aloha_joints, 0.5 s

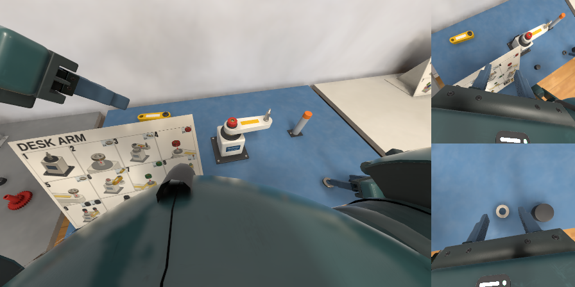R joints 61 130 -115 133 -129 13 24, 190 -473 66, 51 -1 -86, 0 -100 1, 64. L joints 121 60 -81 137 -75 75 41, 337 120 380, 42 -39 -82, -67 -74 0, 50. Torso joints 370. Base. Head -12 54. Camera 101 -15 528, 57 -12 -81, -20 -98 0
[2.115, 1.045, -1.408, 2.393, -1.300, 1.308, 0.713, 0.45, 1.067, 2.275, -2.005, 2.314, -2.258, 0.230, 0.413, 0.58, 0.370, 0.000, 0.000, 0.000, -0.202, 0.948]

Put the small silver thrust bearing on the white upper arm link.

[2.116, 1.045, -1.408, 2.394, -1.300, 1.309, 0.713, 0.45, 1.360, 2.204, -2.246, 2.243, -2.432, 0.344, 0.495, 0.45, 0.370, 0.000, 0.000, 0.000, -0.202, 0.948]
